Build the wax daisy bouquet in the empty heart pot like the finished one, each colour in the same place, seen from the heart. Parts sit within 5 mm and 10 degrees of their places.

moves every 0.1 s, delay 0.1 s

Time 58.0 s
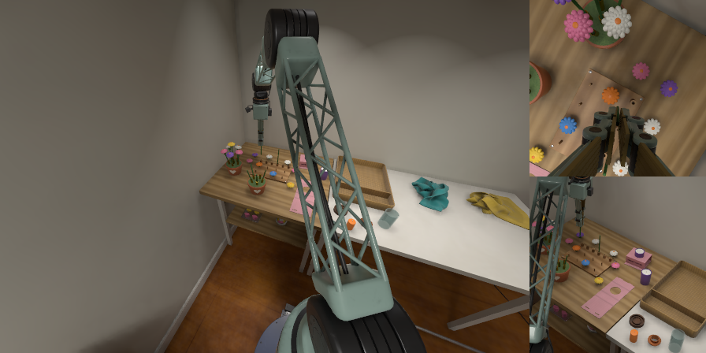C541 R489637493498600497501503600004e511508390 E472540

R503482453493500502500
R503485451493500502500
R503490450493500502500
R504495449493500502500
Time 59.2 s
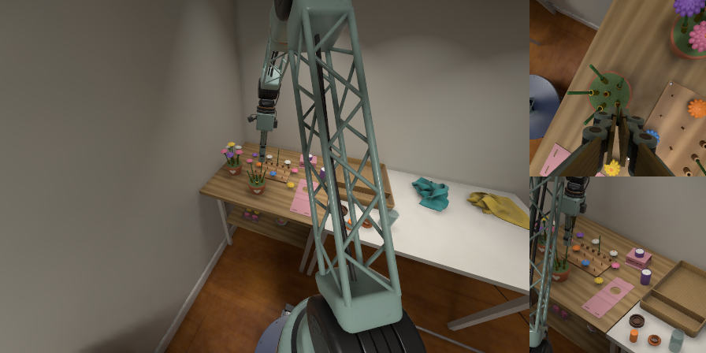C541 R491637448491598483501518598004e516484369 E472540

hold
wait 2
R499501500
R498502500
R499504500
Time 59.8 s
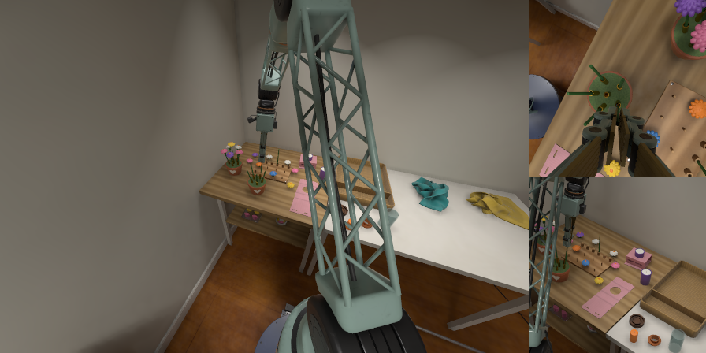C541 R491638448491598483501517598004e515485370 E472540

R500504500
R500505500
R499505499
R499505499
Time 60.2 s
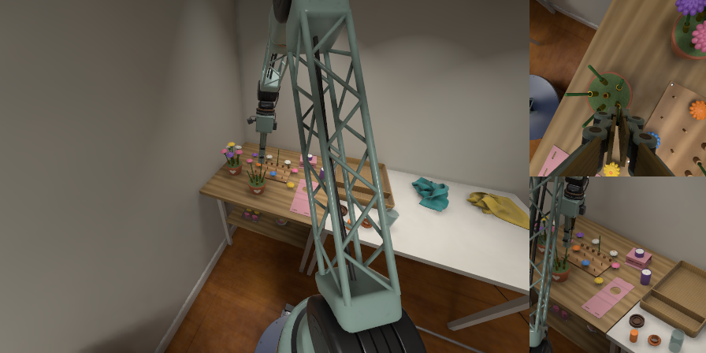C541 R491639448491598483501517598004e515485370 E472540

R499504499
R500504499
R500505499
R500505500
